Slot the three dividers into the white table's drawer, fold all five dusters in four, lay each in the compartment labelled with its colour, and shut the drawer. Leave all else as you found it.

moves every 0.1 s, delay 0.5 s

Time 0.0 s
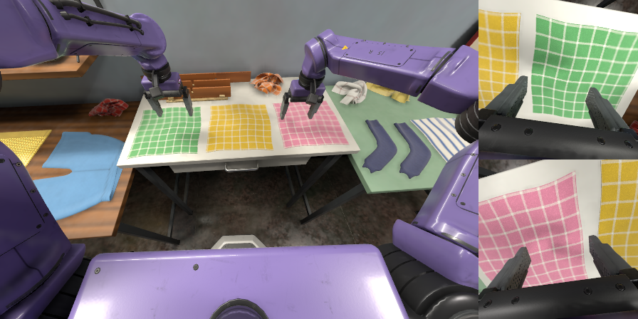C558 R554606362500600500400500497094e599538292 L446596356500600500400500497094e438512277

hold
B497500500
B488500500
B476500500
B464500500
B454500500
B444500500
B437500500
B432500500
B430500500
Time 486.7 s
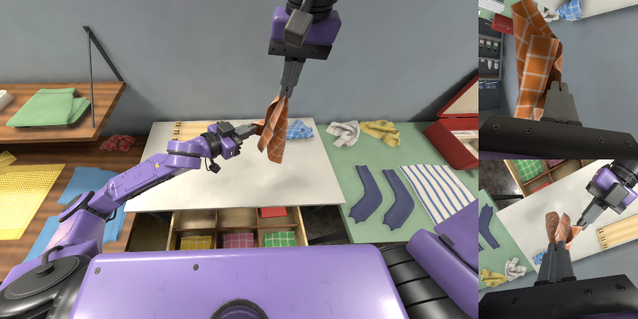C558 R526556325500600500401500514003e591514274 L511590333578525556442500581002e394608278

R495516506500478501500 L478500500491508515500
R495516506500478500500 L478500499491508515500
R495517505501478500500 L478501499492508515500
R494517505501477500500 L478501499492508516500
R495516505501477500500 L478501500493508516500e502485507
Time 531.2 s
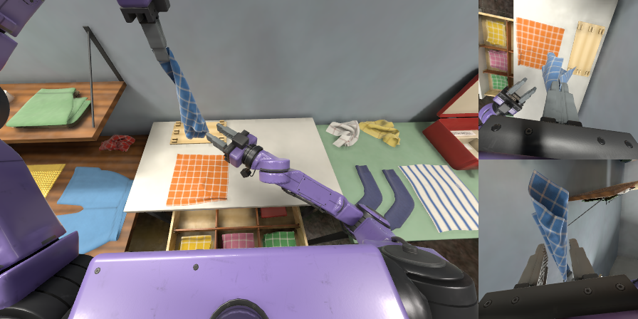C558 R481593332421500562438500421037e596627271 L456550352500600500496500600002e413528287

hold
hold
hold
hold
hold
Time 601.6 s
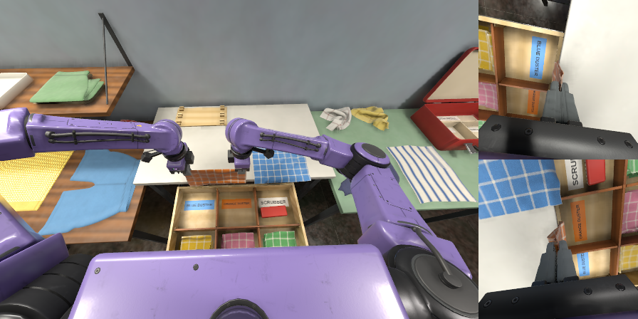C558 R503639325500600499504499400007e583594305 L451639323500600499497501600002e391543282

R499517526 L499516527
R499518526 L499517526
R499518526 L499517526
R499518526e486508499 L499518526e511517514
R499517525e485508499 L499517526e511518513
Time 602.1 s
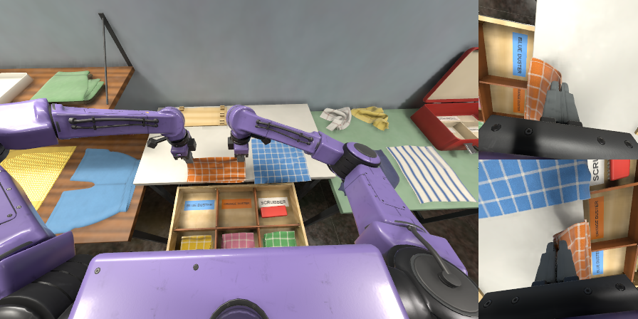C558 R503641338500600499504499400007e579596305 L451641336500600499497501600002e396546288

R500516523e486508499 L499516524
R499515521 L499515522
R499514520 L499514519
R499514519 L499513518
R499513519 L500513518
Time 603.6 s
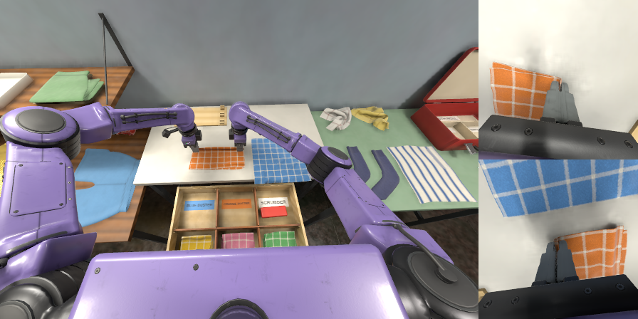C558 R502656361500600499504499400007e565599306 L450656359500600500496500600002e407560300

R499499510 L500500509
R500498509 L500499509
R500493507 L500493507
R500486504 L500486504
R500480502 L500480502
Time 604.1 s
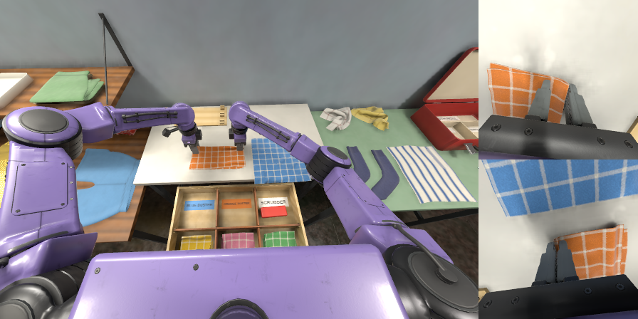C558 R502656362500600499504499400007e563599306 L450656361500600500497500600039e408561300

R501478500 L500478500
R500484499 L500483500
hold
R500497500
hold
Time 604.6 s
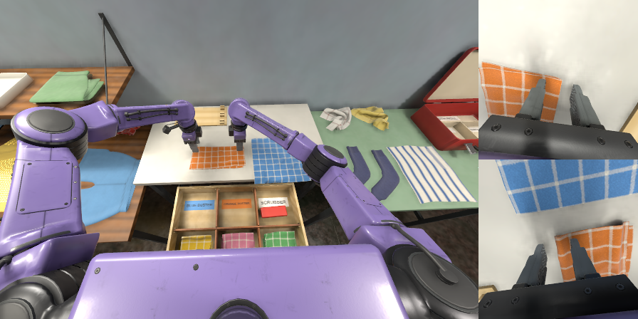C558 R501654365500600500504500400040e562597307 L450654363500600500497500600040e409560300

hold
hold
R498497491500507500500e505504498 L502497503500507500500e499505500
R496494483500514501500e511505498 L504495507500513499500
R494492476500519501500e514505498 L506492510500519498500
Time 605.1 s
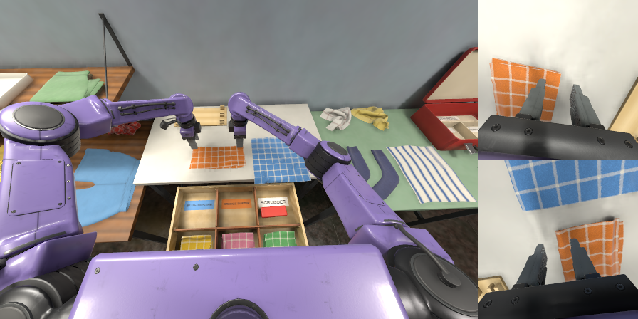C558 R502649365500600500504500400040e562595307 L450649364500600500496500600040e409558300

R494492475500521502500 L507491511500521498500
R492492475500522502500 L509491510500522498500
R492492475500523502503 L510491510500522499500
R490491476500523502500e509498500 L511492509500522498500
R489491477500522501500e507497500 L511492508500523498500
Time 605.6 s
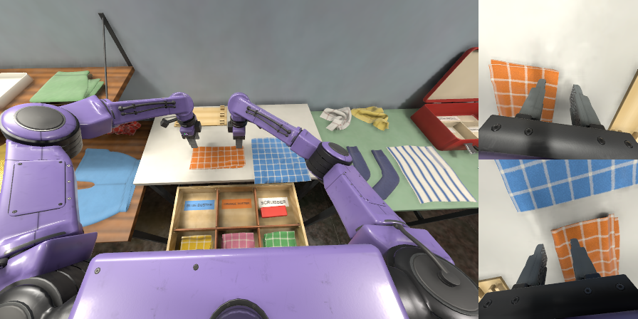C558 R501648362499600500493500400040e565596307 L450648365501600500507500600040e409559300

R488493478500522501500e504498500 L512493507500522498500
R487494479500522501500e503498500 L513494505500523499500
R487497480500522502500e501499500 L514497504499522499500
R487498481501522502500e500500500 L514498503499522499500
R486499482501522502500 L515499503499522498500
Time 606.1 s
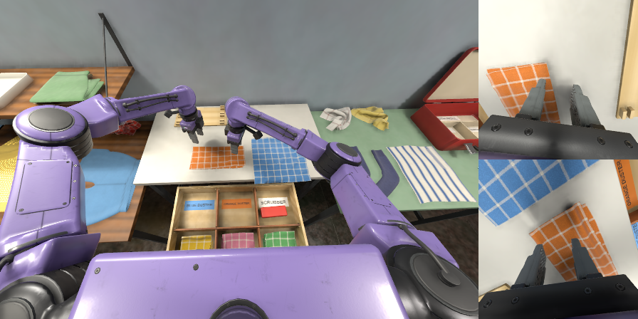C558 R498645353497600502467500406043e569596307 L454645369503600499533500594040e411561302

R486500483501522501500 L515500502499522498503
R485500485501522501500 L515500500499522498500
R485500486501523501500 L515499499499523499500
R485499487501523502500e492497502 L515500498499523499500
R485499488501522501500e491498501 L515500497499522499500
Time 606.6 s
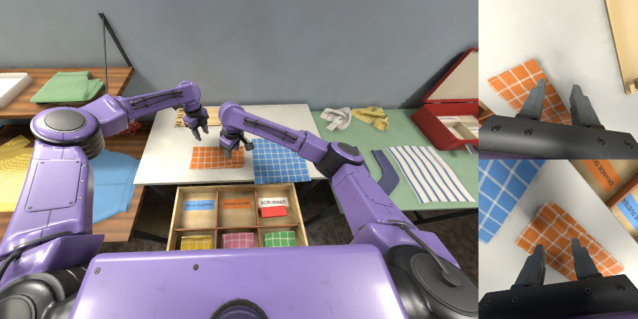C558 R493643345496600504440500420043e570595307 L459643371504600497560500580040e415563303

R485499489501522501500e490498501 L516500495499522499500
R485500490501522501500e489496502 L515499494499522499500
R485500491502522501500e489496502 L515500493499522499500
R486499492502522501503e488495502 L515500493498522499500
R486499493502522501500e487495502 L514500492498522500500
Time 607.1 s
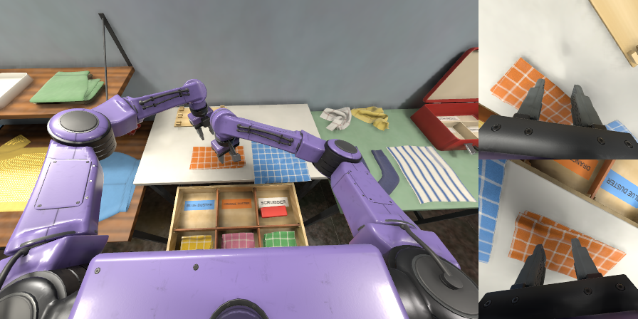C558 R486643339496600507417500444043e568594308 L465643371505600493583500556043e420566305

R486499494502522501500e486494502 L514500491498522500500
R487500496502523501500e486493502 L514499489498523500500
R488500496502521500500e486494501 L513499489498521500500
R491500498501516500500 L509499492499516500500
R495500498
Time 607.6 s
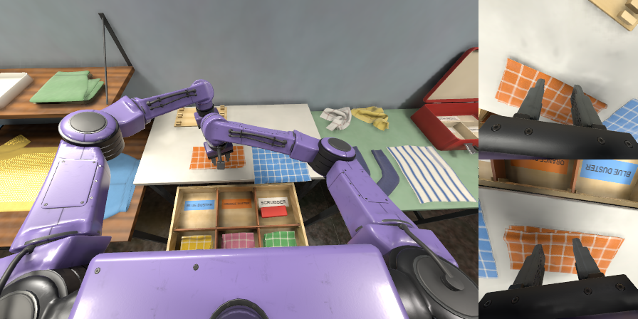C558 R481643336497599510404500471046e563592308 L471643368503599490596500529043e424568306

hold
hold
hold
hold
R500510505 L501510496
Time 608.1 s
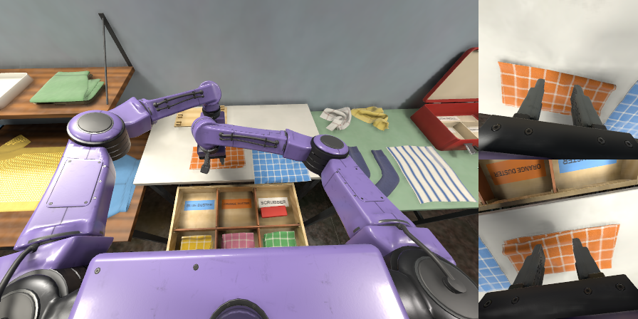C558 R477643335500599512400500495046e559590309 L475643365500599488600500505043e426568307

R501520510 L501520492
R501529514501500500500e497516495 L502530489499500500500e497515500
R501531514e497518494 L502532489e497517499
R501525511 L501526492
R501518506 L501518495
R501511502 L500511498
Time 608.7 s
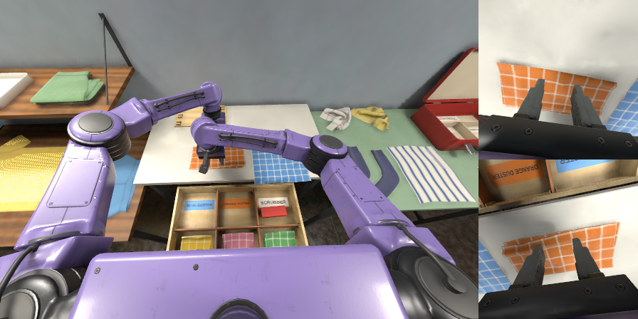C558 R476645336500599512400500496046e558591309 L476645364500599488600500504043e426569307

R500509500 L500509499
R500508500 L500508500
R500507500 L500507500
R500505500
R500503500500500500497
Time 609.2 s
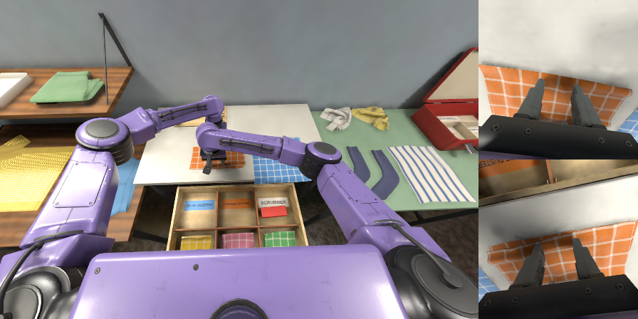C558 R477654339500599513400500497046e557596307 L476654361500599487600500504043e425574306

R500502500500500500496
R500502500500500500494 L500501500500500500493
hold
hold
hold
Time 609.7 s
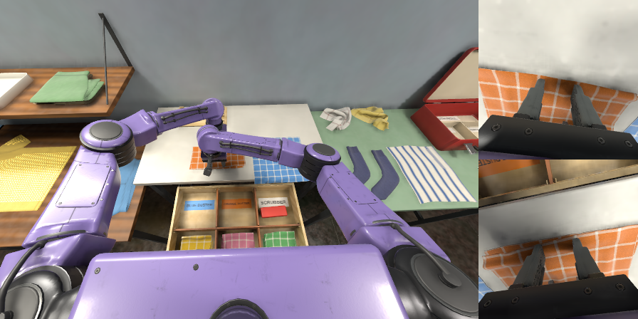C558 R477656339500599513400500497046e557597307 L476657361500599487600500504043e426575307

R501502501500500500492 L500501500500500500492
hold
R501502501500500500492 L500501500500500500492
hold
hold
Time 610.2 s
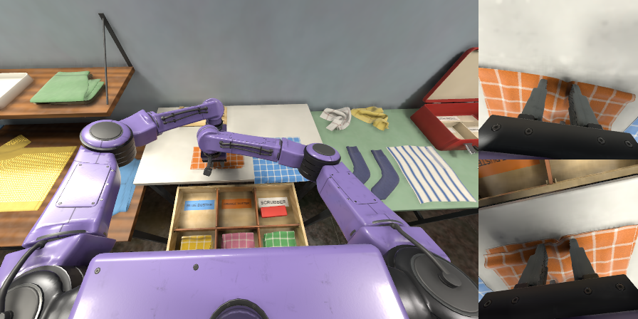C558 R477657340499599513400500496037e557597307 L476657361500599487600500504036e426575307

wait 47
R500502500500500499491 L500501500499500500492
hold
L500501501500500500497
R501502500500500500500
hold
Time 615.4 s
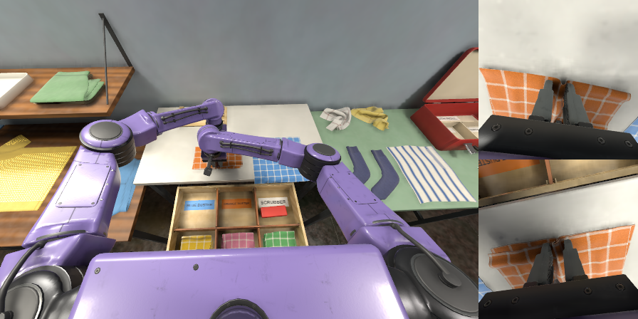C558 R477657340499599513400500496021e557597307 L476657361500599487600500504020e426575307

hold
hold
hold
R500502500500500500494 L500501500500500500495
R500502500500500500494 L500501500500500500495
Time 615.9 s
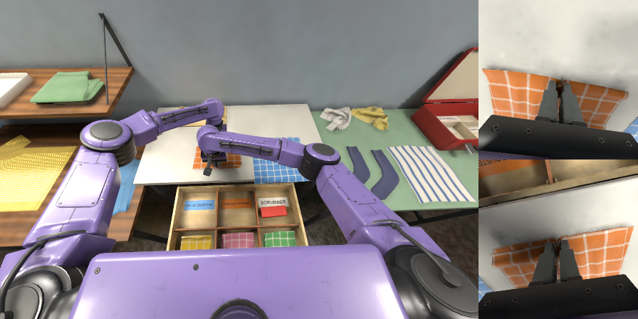C558 R477657340500599513400500496012e557596307 L476657361500599487600500503010e426575307

hold
hold
hold
hold
L500501501500500500490
hold
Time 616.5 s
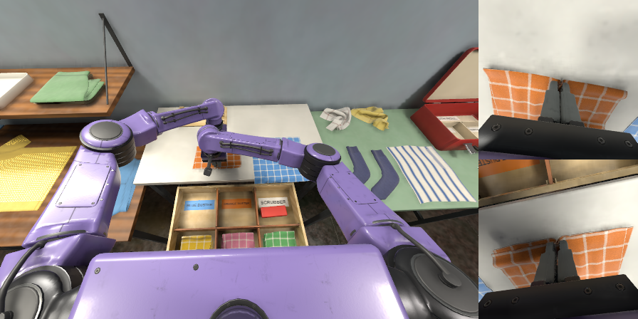C558 R477657340499599513400500496008e557597307 L476657361500599487600500503006e426575307

L500502501
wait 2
R501491501 L500491501
R501480501e501492503 L500480501
R500469501e502486505 L500469501
R500464499e501485505 L500464500
R500462499e502484505 L500462499
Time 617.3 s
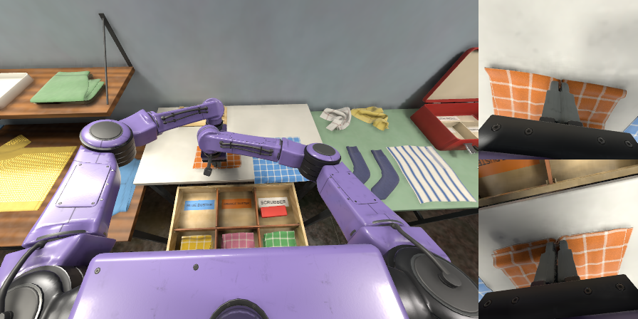C558 R477657340499599513400500496008e557597307 L476657361500599487600500503003e426575307

R500462499 L500463499
R500463500 L500463500
R500463500 L500463500499500500500
R500464500e500481504 L500463500
R500465499 L500465499
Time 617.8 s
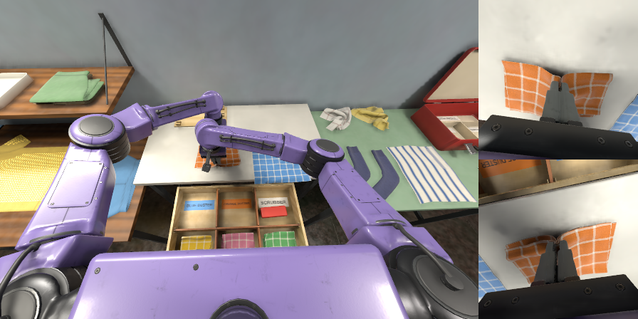C558 R477646340499599513400500496008e558592308 L476646361500599487600500504003e424569306

R500475499 L500474500
R500485500 L500485500
hold
hold
hold
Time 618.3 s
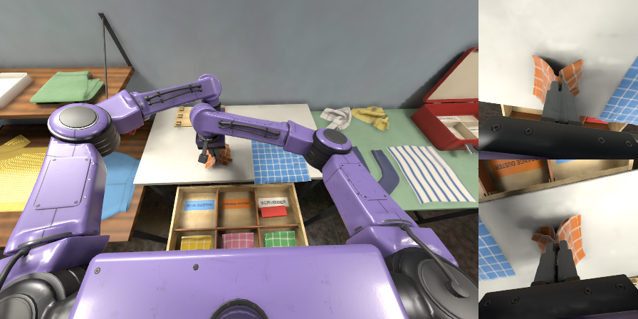C558 R477633340499599513400500496008e558585310 L476633361500599487600500503003e423563305

hold
hold
hold
hold
hold
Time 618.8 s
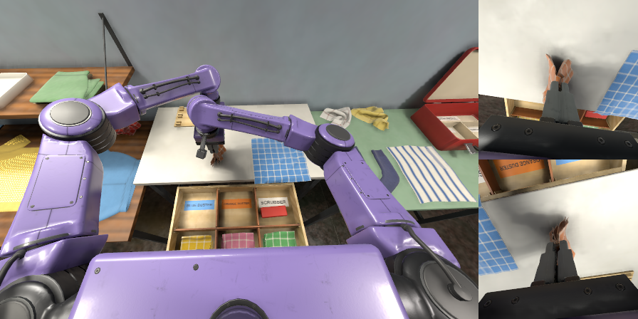C558 R477628340499599513400500496008e558582310 L476628361500599487600500504003e423560305

hold
hold
hold
R505499502500493500500 L500499501500493500500
R511498504500487500500 L501499502500486500500e499501500
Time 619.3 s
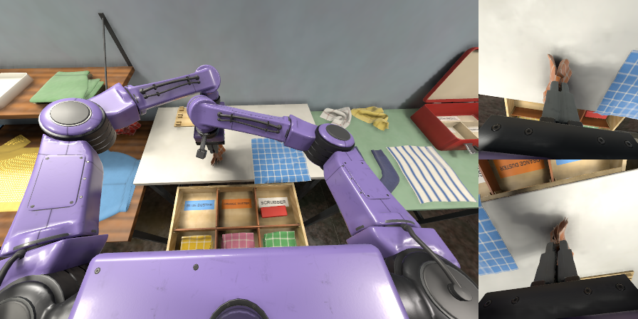C558 R477628340499599513400500496008e558582311 L476628361500599487600500503003e423560305

R516498506500481500500 L501498504500481500500
R518498507500479500500e517509499 L502498504500478500500
R518498507500478500500e517511498 L502498503500478500500
R518498507500478499500e517512497 L502498503500478500500
R517498508500478500500 L502498502500478500500
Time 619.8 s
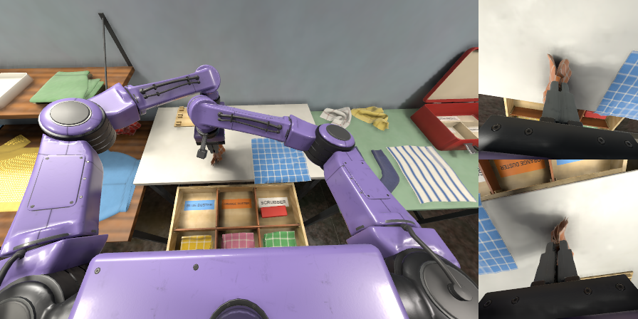C558 R478628340499599513400500491008e559582311 L476628361501599487600500509003e423559305

R517499508500477500500 L502498502500477500500
R517499509500478500500 L502498501500477500500
R517499509500477499500 L503499501500477500500
R517499510500478499500e512508497 L503499500500478500500
R516499510500478500500 L503499500500478500500
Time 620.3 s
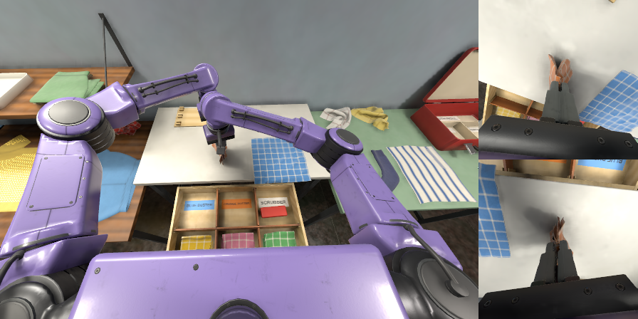C558 R484628342495599512406500466008e565585310 L477628362504599487594500534003e422559305

R516500511500478500500 L503499500500478500500
R516500511500478500500 L504500500500477500500
R515500511500478500500e507507497 L504500499500477500500
R515500511500478500500e506507497 L505500498500478500500
R514500511500478500500e505508497 L505500498500478500500e497495498
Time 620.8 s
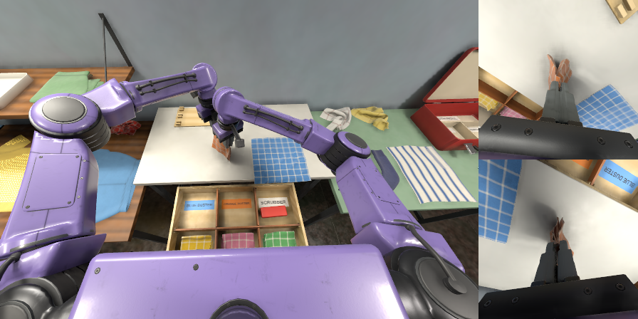C558 R491627346492599510423500437008e572589309 L478627363508599490578500563003e422556304

R514500512500478500500e505506497 L505500498500478500500
R514500513501478500500e504505498 L505500498500477500500
R513500513501478500500e502503499 L506500498500477500500
R513500513500478500500e501505498 L507500497500478500500
R513500513500478500500 L508499497500478500500
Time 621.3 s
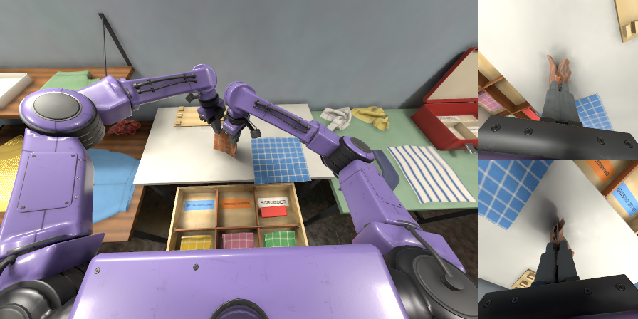C558 R497627351489599507445500417008e575591308 L480627362511599492555500583003e422553303

R512500513500478500500 L508499497500478500500
R511500513500478500500 L508500497500477500500
R511500513500477500500 L508500497500477500500
R510500512501478500500e496502500 L508500496500479500500
R507503503501484500500 L507503491500485500500
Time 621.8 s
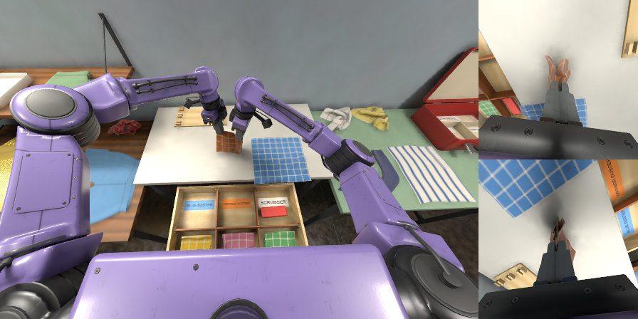C558 R502627355487599504469500405004e576593307 L482627362513599496531500595003e421551303

R504507492 L504506486500491500500
R502510484 L502510481
R502511480 L501511479
R501511479e512511494 L501511478e491498497
R501512477e511512493 L501511478
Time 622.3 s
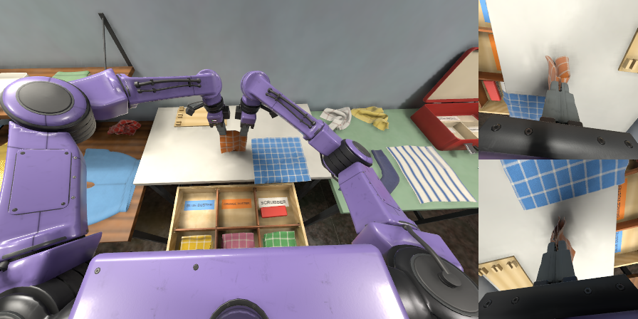C558 R506627360486599500501500400004e575594307 L485627360513599500500500600003e423547302

R501512474e513511492 L501511474
R501511469e515510492 L501511469
R501511466e517509491 L501511465
R501510463e516509491 L501510463
R502510463e516508490 L501510463
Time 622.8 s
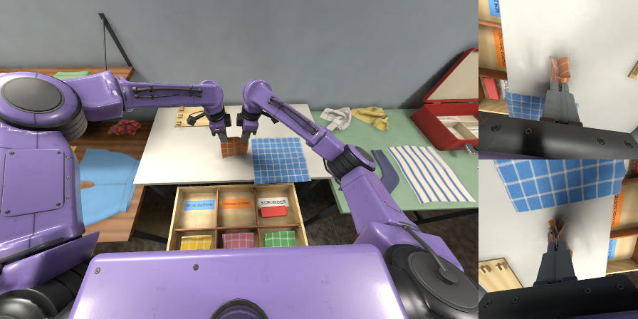C558 R507631353487599500503501400004e579598304 L486631353513599501496500600003e421545300

R502510463e515508490 L501510464
R502511463e514508490 L501511464
R502511464e513508490 L501511464
R501514463e512509489 L501514462
R501518462e512511488 L501518461
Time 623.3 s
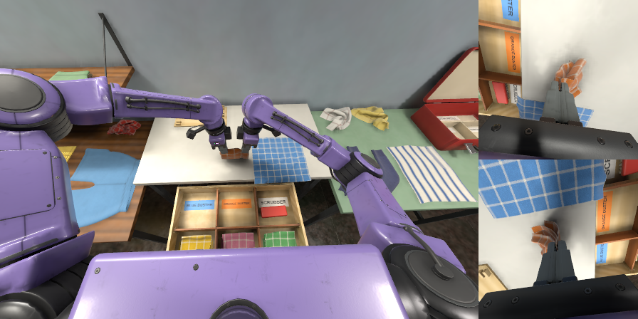C558 R507635342487599501503501400004e584601302 L486635341513599501496500600003e418542299

R501521460e512513486 L501521460
R502521461e511513486 L502521462
R502515471e507510489 L501515471
R501509483
hold
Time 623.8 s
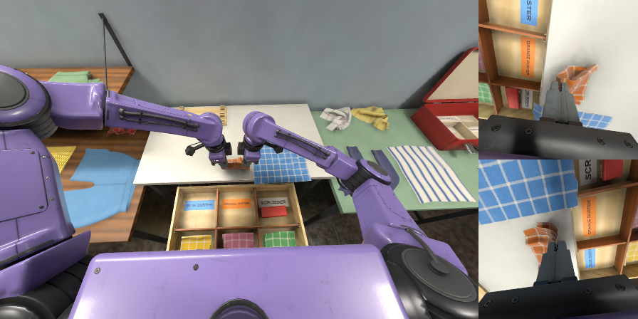C558 R508640327487599500503501400004e591605296 L487641326513599500496500600003e417539296

hold
hold
hold
hold
R500509495 L501509495
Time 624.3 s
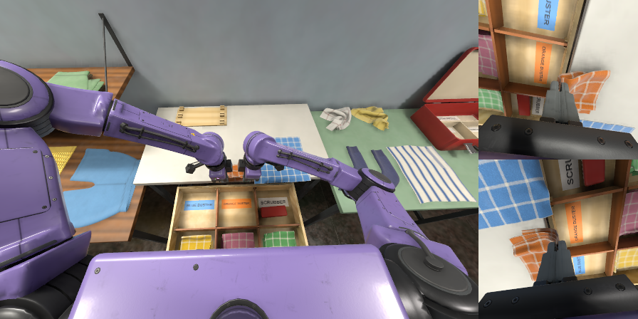C558 R508646317487599500503501400004e594608293 L487646316513599501496500600003e418537296

R500518490 L501518490
R501526486 L501526486
R501528484e503515486 L500528484
R501529483e503516485 L500529484
R501529483e502516484 L500529484
R501527485e502514485 L500527484e515511509
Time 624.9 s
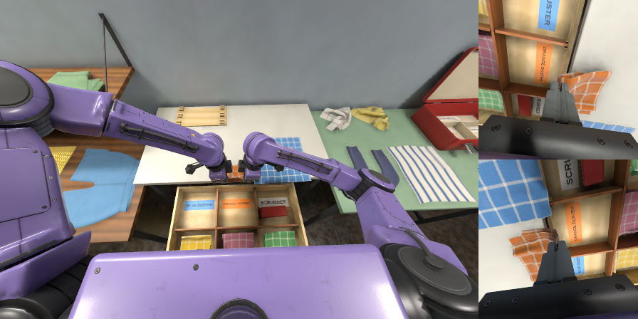C558 R508646316487599500503501400004e594609292 L487646315513599500496500600003e419538296

R501525486e502512487 L501525485e514511508
R501524486e502511488 L501523485
R501523486e502510488 L501522486
R500522486e502510488 L500522486
R500522486e501509488 L500522486
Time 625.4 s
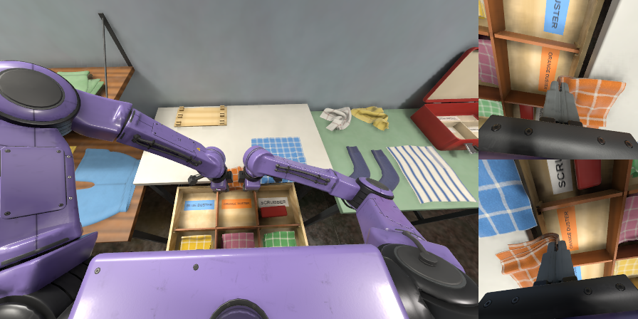C558 R508657310487599500503500400004e595614287 L487657310513599500496500600003e424540300

R500521485e502508489 L500521486
R501519485e502508489 L500519485
R501518484 L501518485
R501517484 L501517484
R501517484 L501517484
